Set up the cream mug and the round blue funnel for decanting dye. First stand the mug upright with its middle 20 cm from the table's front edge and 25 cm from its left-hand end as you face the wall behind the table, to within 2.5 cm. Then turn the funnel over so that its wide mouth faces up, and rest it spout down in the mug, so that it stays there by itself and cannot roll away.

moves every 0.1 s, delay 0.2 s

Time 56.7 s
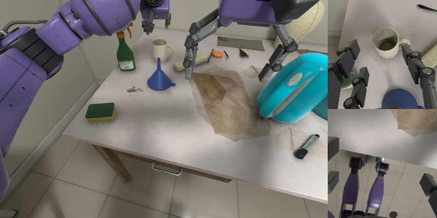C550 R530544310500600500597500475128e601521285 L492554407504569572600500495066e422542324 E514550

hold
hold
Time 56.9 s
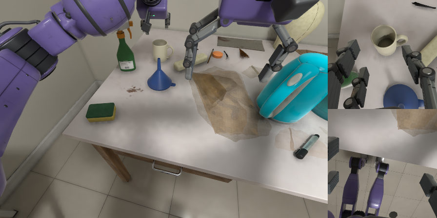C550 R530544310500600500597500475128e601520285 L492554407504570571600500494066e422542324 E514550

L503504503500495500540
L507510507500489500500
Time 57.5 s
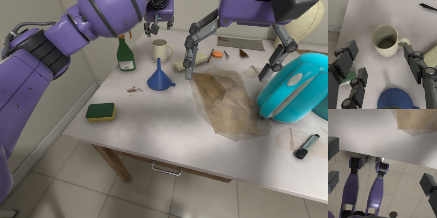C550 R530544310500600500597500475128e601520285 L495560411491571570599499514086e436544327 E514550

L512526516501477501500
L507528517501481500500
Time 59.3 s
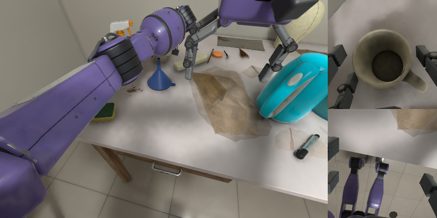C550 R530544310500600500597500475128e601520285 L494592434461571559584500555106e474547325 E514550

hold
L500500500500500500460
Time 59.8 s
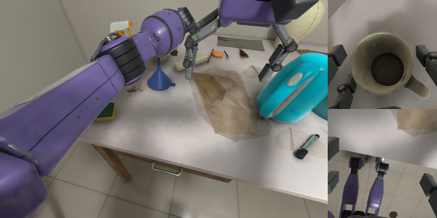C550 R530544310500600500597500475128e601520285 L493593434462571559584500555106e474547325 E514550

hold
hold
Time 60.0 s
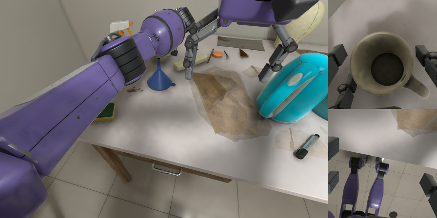C550 R530544310500600500597500475128e601520285 L493593434462571559584500555093e474547325 E514550

hold
hold
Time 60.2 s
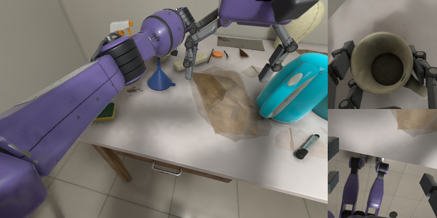C550 R530544310500600500597500475128e601520285 L494593434462571559584500555076e474547325 E514550

hold
hold
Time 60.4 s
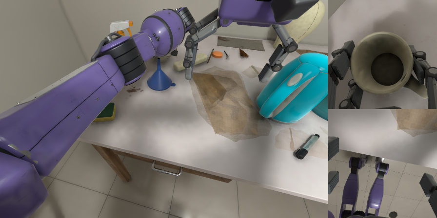C550 R530544310500600500597500475128e601520285 L493593434462571559584500555076e474547325 E514550

L500491500
L500480499500501500500
L499467494501505500500e467496508
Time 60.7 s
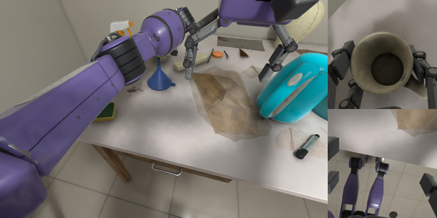C550 R530544310500600500597500475128e601520285 L493592434461571559584500555076e474546325 E514550

L498460487501509500500e452498509
L496459480500513500500e444498505
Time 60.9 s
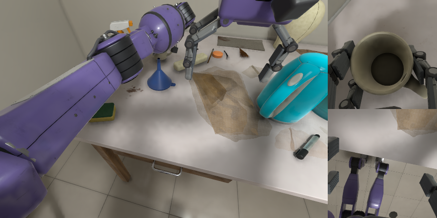C550 R530544310500600500597500475128e601520285 L494585433463571561586500552076e467545327 E514550

L497459474499518499500e441497502
L496459469499521500500e441495498
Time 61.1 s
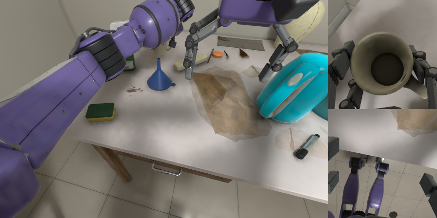C550 R530544310500600500597500475128e601520285 L493576429469570564590500543076e455545328 E514550

L495458467499522500500e446492495
L496463464499522500500e450491492
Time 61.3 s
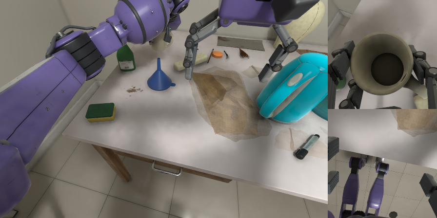C550 R530544310500600500597500475128e601521285 L492567422480570568596500528076e442545328 E514550

L496474460499522500500
L495485454500523500500
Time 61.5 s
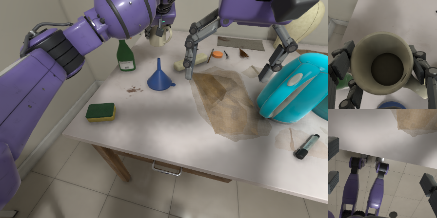C550 R530544310500600500597500475128e601521285 L491559415491571570599500512076e431543326 E514550

L494493450499523500500
L493498447499523500500
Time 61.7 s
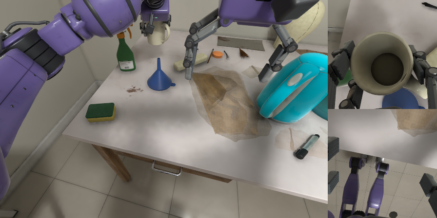C550 R530544310500600500597500475128e601521285 L490556405503570571600500495076e419543323 E514550

L494499446499522500500e450494473
L494501446499522500500e452490470
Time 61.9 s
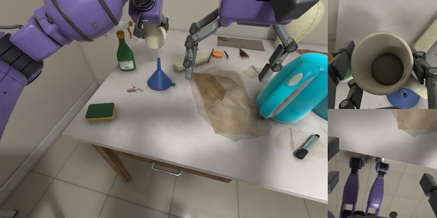C550 R530544310500600500597500475128e601521285 L489555393515570569598500478076e408543318 E514550

L494503448499523500500e454488467
L495512452499523500500
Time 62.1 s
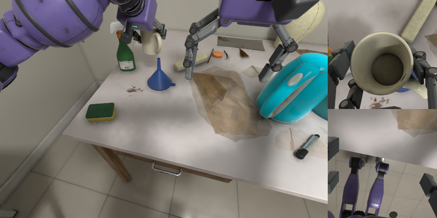C550 R530544310500600500597500475128e601521285 L487556382526570566593501463076e398541311 E514550

L496524457499523500500
L496534462499523499500
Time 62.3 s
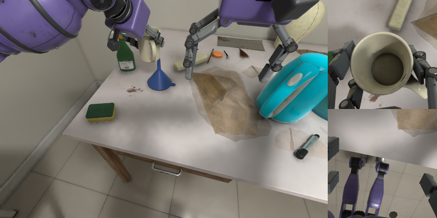C550 R530544310500600500597500475128e601521285 L486558371537571560585501447076e388539304 E514550

L496539465499523499500
L496541467500522500500
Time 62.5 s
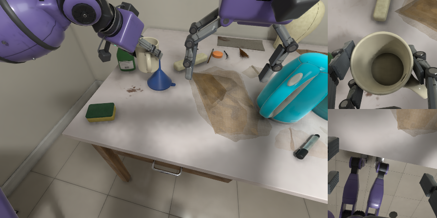C550 R530544310500600500597500475128e601520285 L485565363547571553575500433076e381537296 E514550

L497542469500521500500
L498541476499516500500
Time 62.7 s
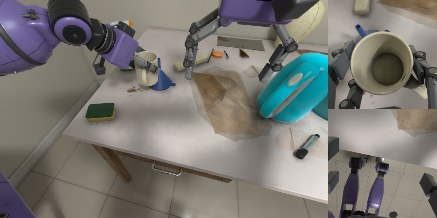C550 R530544310500600500597500475128e601521285 L485574355555570544562500422076e376534289 E514550

L498539487499509500500
L499530495
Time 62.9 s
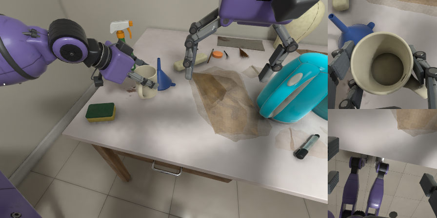C550 R530544310500600500597500475128e601520285 L484583350561571537552500414076e373534286 E514550

L499517498500501500529
L499507499
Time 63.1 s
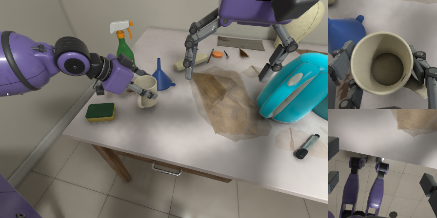C550 R530544310500600500597500475128e601520285 L484591348562570535549500413076e373538285 E514550

hold
hold
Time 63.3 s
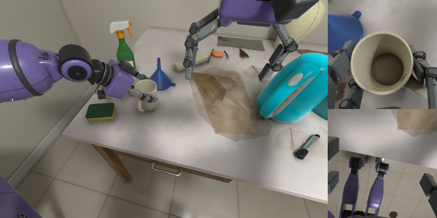C550 R530544310500600500597500475128e601520285 L484593348562570535549500413076e373539285 E514550

hold
hold
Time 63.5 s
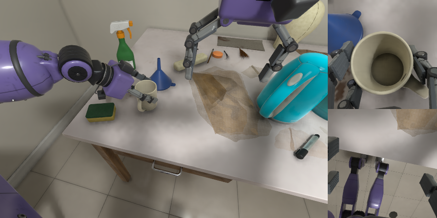C550 R530544310500600500597500475128e601520285 L484593348562570535549500413093e373538285 E514550

hold
hold
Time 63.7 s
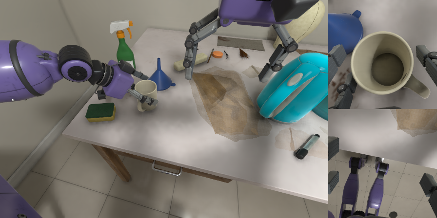C550 R530544310500600500597500475128e601520285 L484592348562571534549500413106e373538285 E514550

L499493499
L498483498e500481499
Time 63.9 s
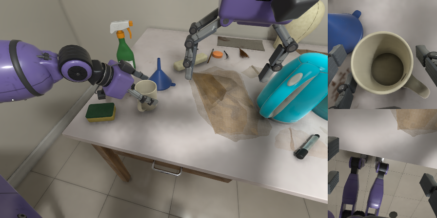C550 R530544310500600500597500475128e601520285 L484593348562571534549500413105e373538285 E514550

L496471497
L495461497
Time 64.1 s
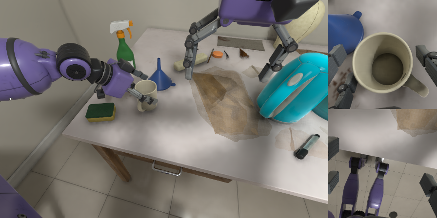C550 R530544310500600500597500475128e601521285 L483589348562571534549500413106e373535285 E514550

L494458497
L494458498500501500460
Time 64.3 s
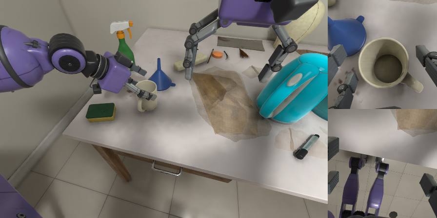C550 R530544310500600500597500475128e601521285 L482581347562571535549500413105e372527283 E514550

L494463504501502498460
L494468513503504496460
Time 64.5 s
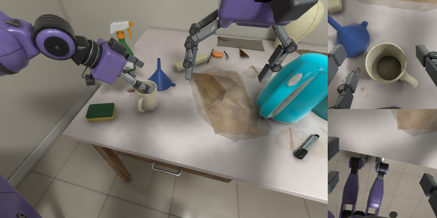C550 R530544310500600500597500475128e601521285 L481572347562571535549500413105e372517281 E514550

L493472524506508494500
L492475533508510491460
